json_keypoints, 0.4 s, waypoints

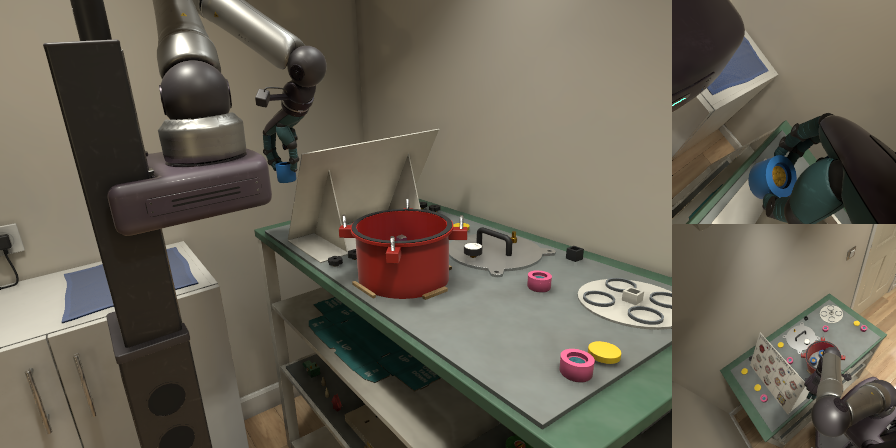R 268 146 259, 11 3 -99, -27 96 0, 38, tips 15 19 124, 24 72 125, 6 71 125, -10 43 56, -22 42 51. Base. Camera -138 -818 471, 45 83 -33, 86 -50 -8
{"arm": {"points": [255.6, 142.4, 378.1, 276.2, 118.7, 258.8, 260.5, 174.2, 259.0], "thumb": [15.0, 18.8, 124.3], "index": [23.8, 71.8, 125.3], "middle": [6.3, 71.2, 125.3], "ring": [-10.1, 43.2, 55.7], "little": [-22.0, 41.6, 50.6]}, "base": [0.0, 0.0, 0.000]}

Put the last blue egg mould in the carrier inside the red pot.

{"arm": {"points": [324.8, -5.5, 335.0, 348.2, -14.8, 215.7, 321.8, 18.7, 215.6], "thumb": [15.7, 29.8, 122.5], "index": [23.5, 66.1, 124.3], "middle": [6.1, 65.6, 124.0], "ring": [-10.2, 43.4, 55.6], "little": [-21.7, 41.6, 50.6]}, "base": [-0.1, -0.2, 0.000]}
